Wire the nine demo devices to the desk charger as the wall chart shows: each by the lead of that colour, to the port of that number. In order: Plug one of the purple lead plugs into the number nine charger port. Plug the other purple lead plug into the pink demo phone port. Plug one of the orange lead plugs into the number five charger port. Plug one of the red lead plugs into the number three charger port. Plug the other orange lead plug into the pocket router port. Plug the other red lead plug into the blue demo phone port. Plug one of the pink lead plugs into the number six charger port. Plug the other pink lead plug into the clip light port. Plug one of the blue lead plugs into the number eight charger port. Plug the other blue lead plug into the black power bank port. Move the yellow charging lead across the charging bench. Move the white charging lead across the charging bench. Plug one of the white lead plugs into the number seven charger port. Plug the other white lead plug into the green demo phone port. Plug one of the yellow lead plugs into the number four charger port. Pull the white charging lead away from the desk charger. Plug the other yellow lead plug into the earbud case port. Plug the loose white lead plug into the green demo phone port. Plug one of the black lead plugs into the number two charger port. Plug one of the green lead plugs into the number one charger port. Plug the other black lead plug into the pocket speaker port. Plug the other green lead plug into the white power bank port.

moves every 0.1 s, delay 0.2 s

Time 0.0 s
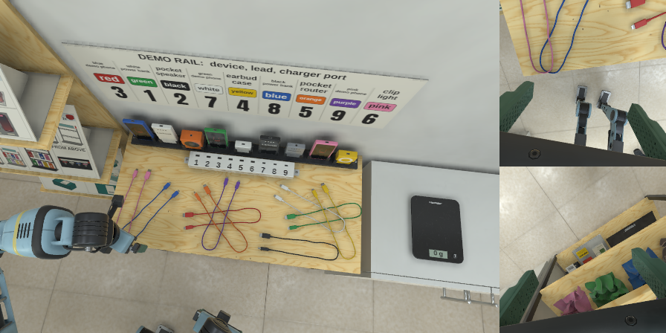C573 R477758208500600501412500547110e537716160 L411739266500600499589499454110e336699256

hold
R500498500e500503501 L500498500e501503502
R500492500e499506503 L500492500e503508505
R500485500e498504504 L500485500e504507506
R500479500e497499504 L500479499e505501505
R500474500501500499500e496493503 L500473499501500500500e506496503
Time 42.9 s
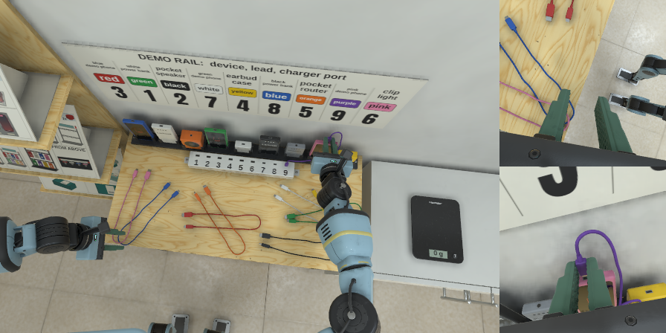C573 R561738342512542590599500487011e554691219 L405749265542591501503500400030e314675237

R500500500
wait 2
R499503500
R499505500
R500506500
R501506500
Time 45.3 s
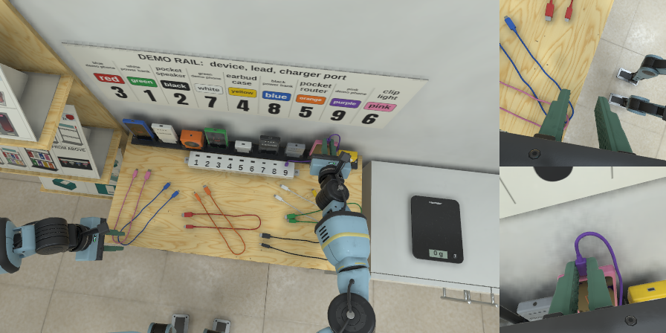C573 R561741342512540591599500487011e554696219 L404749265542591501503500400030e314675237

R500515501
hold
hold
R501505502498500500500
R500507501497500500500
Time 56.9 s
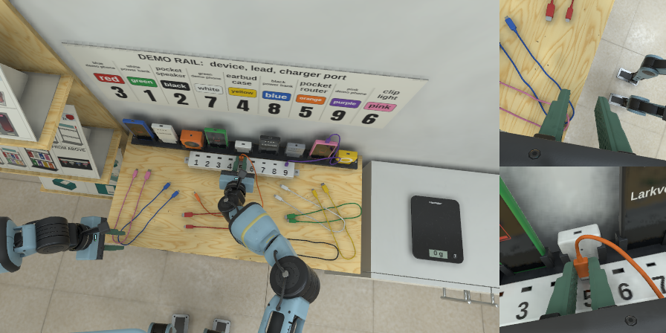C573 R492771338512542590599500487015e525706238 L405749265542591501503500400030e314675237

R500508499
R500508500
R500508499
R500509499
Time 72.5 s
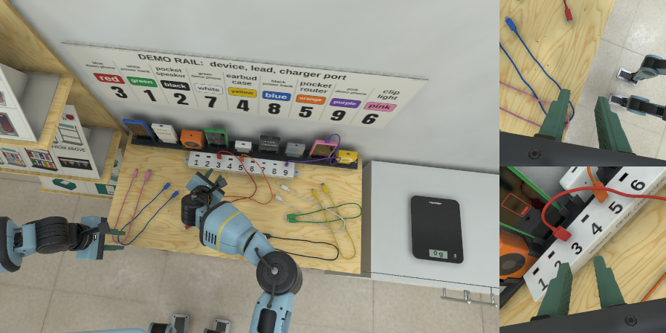C573 R469769322519572566573534441027e517705241 L405749265542591501503500400030e314675237

R489492480485519521500
R488491481484519522500
R486497482483517523500
R485506484483516522500
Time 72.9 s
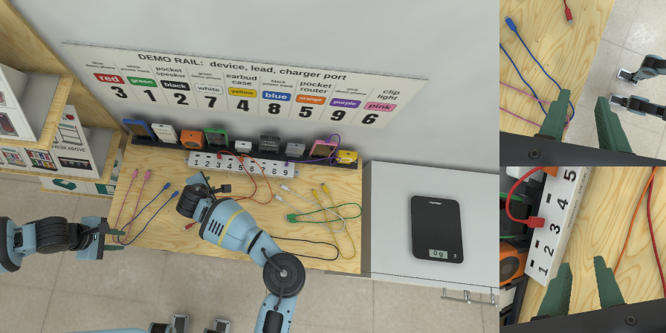C573 R464765312505591540535536413027e520704240 L405749265542591501503500400030e314675237

R488515490483516522500
R492519496483515523500
R495519499484512521500
R497516500487510518500
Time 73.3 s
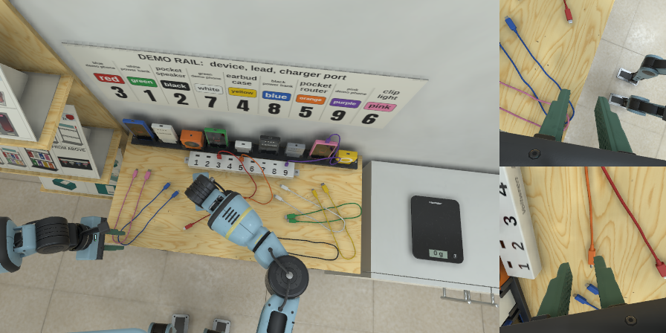C573 R459769307482596520506521402027e521710239 L405749265542591501503500400030e314675237

R497512501490507513500
R498509501493505509500
R498504500497502505500
hold
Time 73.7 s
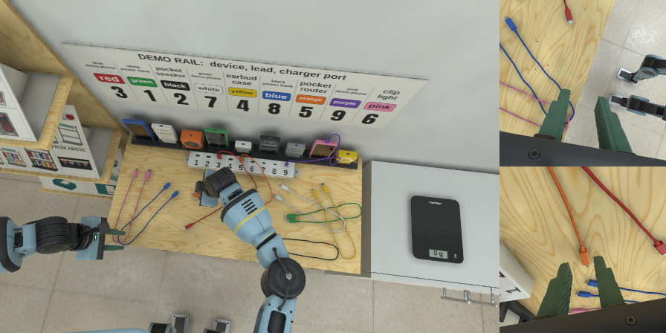C573 R457776307459591505488501401027e519719238 L405749265542591501503500400030e314675237

R500500500500500500500
hold
R499501500
R496504500
R491508501
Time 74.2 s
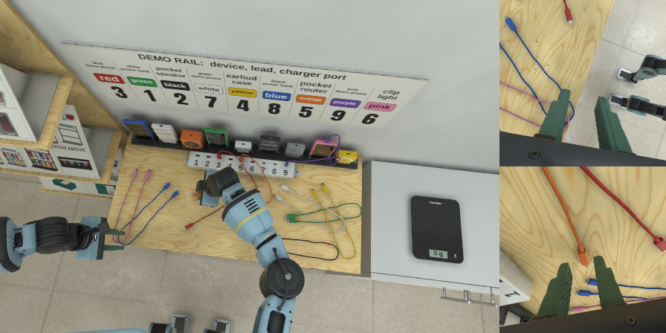C573 R457776307458591505488500401027e519720237 L405749265542591501503500400030e314675237

R490512501
R491515500
R494514500
R497510501e494501501
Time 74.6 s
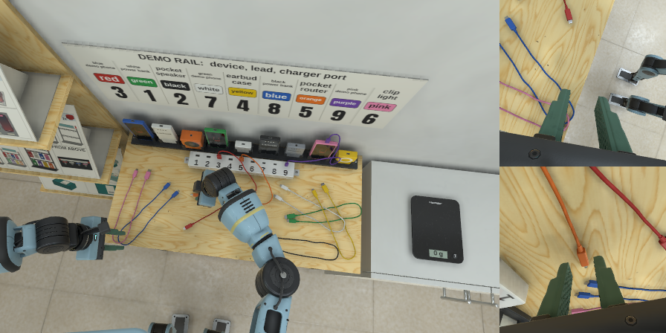C573 R454779308458591505488500401027e515721238 L405749265542591501503500400030e314675237

R499507500
R500505500
hold
hold
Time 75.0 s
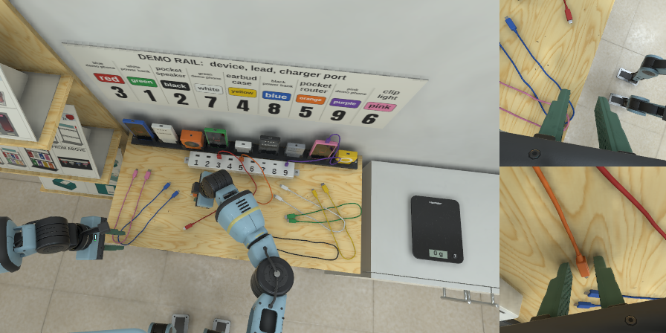C573 R452784308458591505488500401027e513723238 L405749265542591501503500400030e314675237

hold
R500502500499500500473
hold
hold
hold
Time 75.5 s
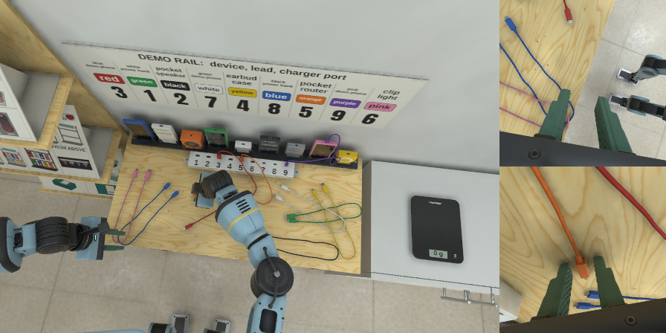C573 R452784308458591505488500401016e512723238 L405749265542591501503500400030e314675237

hold
hold
R500495499
R500482499500500499500
R502467501504496495500
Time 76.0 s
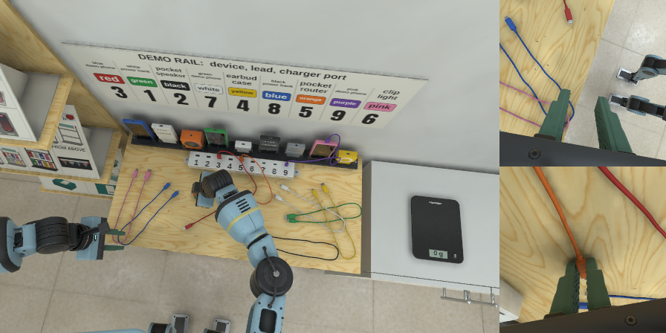C573 R452784308458591505488500401010e513723238 L405749265542591501503500400030e314675237

R504458502510488487500
R511457503515483481500e509464506
R522460505516482480500e514464503
R534469508515482480500e519471498
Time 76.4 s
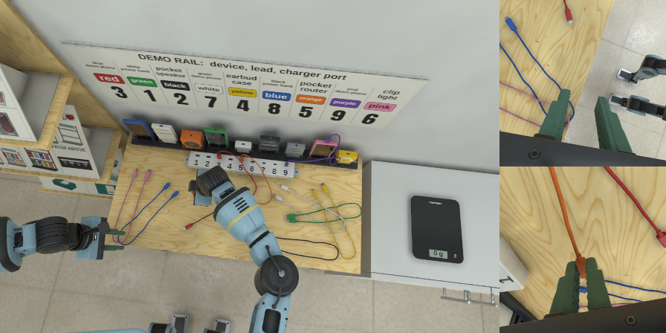C573 R453769308470595510501511401010e517711240 L405749265542591501503500400030e314675237

R544482509515482480500e523480495
R549489510516482480500e528485491
R550491510516482480500e529487488
R549492510516482480500e529489486
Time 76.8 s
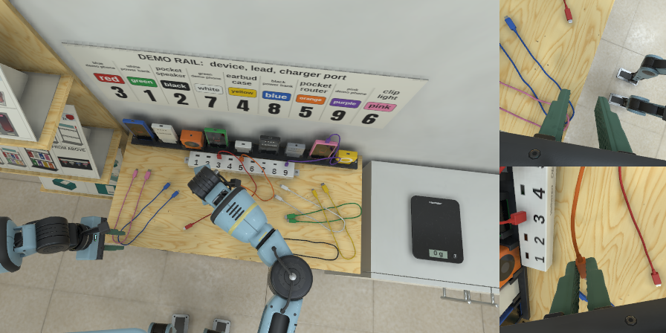C573 R467758311492596526529527408010e523703239 L405749265542591501503500400030e314675237

R549491511516482480500e530490484
R548492511515483480500
R548490511516483480500
R547490510516482481500
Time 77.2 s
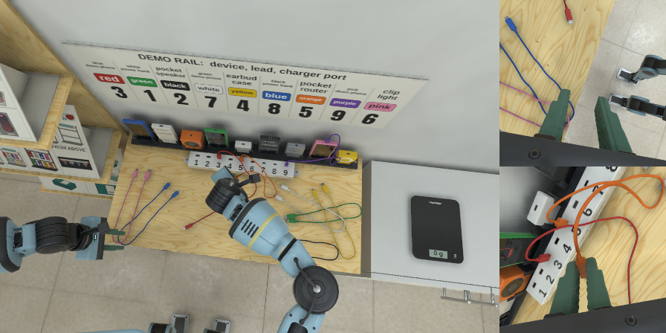C573 R489754315510586549562533429010e537698233 L405749265542591501503500400030e314675237

R547490510516482481500
R547490511516482480500
R546491513516482480500
R541493514515484482500e520503478
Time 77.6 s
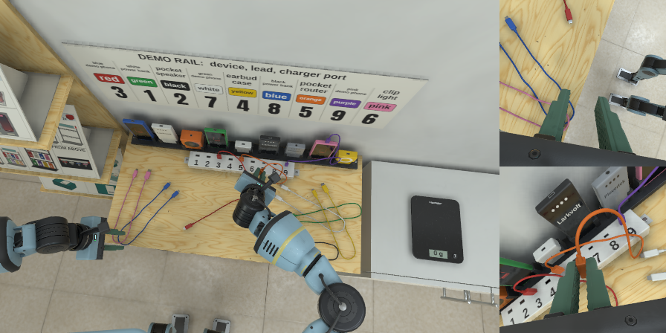C573 R513749321518564574589521460010e553697220 L405749265542591501503500400030e314675237

R534497515513486485500
R526500515509490489500
R520504514
R513503510
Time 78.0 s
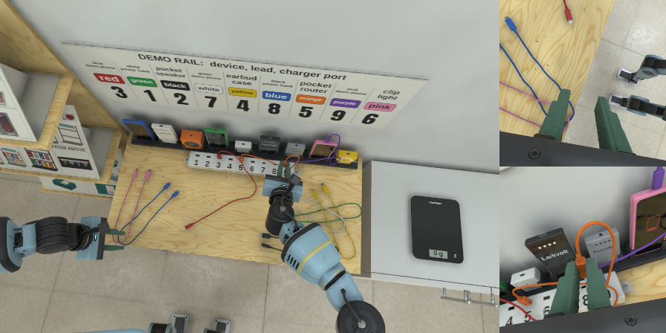C573 R530746327513543589599502485010e559699213 L405749265542591501503500400030e314675237

hold
hold
R500500500
hold
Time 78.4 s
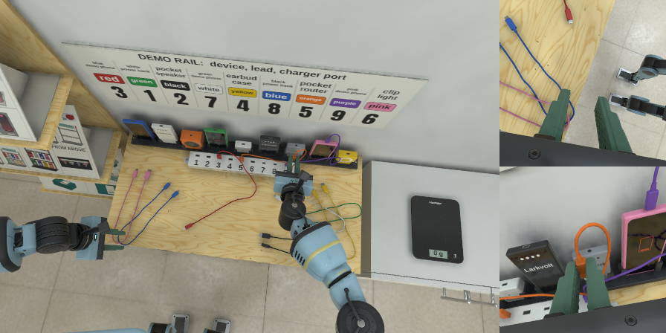C573 R534747330512541590599500486010e558700214 L405749265542591501503500400030e314675237

R501501505
R503501514
R506502522
R508502526500499500500
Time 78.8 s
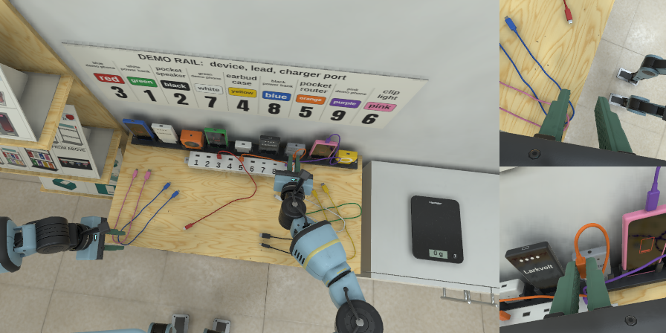C573 R535748333512541590599500486010e557700216 L405749265542591501503500400030e314675237

R508503525
R506504519
R503505512
R502505507
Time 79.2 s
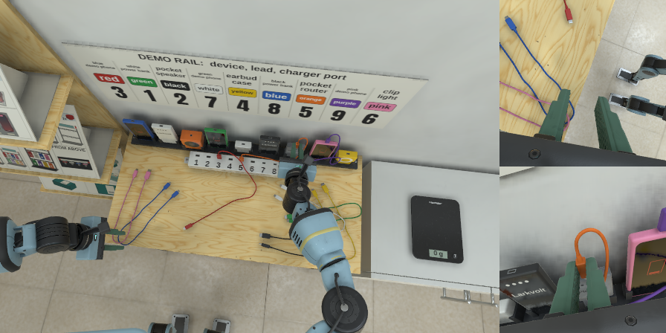C573 R538749343511542590599500487010e551701221 L405749265542591501503500400030e314675237

R501504503
R500502501
hold
hold
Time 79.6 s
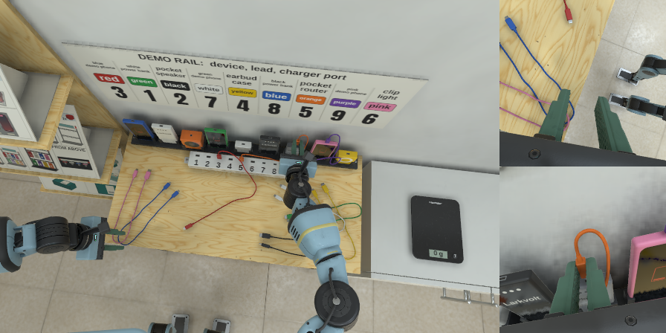C573 R539751345512542590599500487010e548702224 L405749265542591501503500400030e314675237

hold
R500501500
R500504499
R500506499
R501505500
R500506500
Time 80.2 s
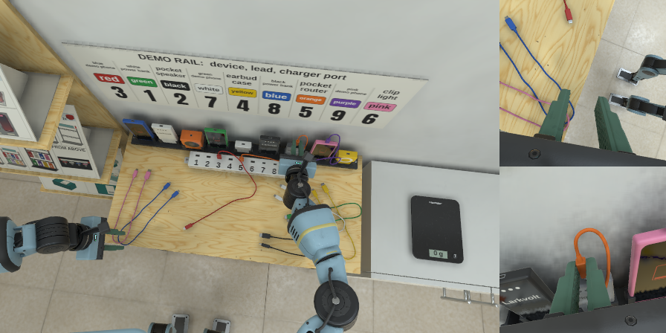C573 R539752345512541590599500487010e548703224 L405749265542591501503500400030e314675237

R500506500
R500507500
R500508500
R500509500
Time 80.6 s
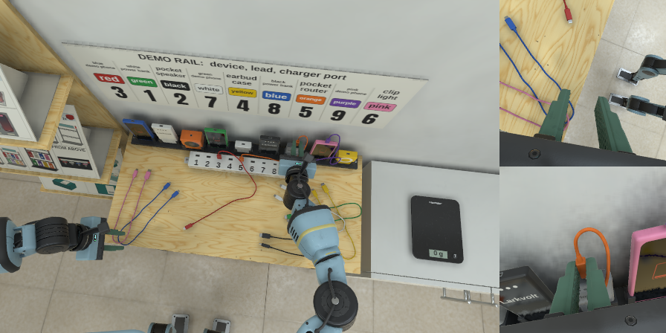C573 R539753345512541591599500487010e548705224 L405749265542591501503500400030e314675237

hold
R500509500
R500510500
R500510500498500500500
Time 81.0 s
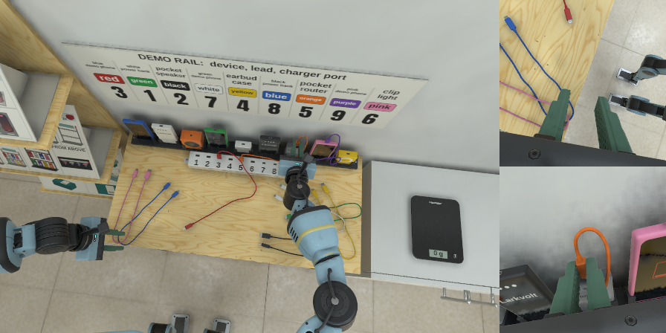C573 R539753345512540591599500487010e548705224 L405749265542591501503500400030e314675237

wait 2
R500510500
R500512500
hold
R500510500
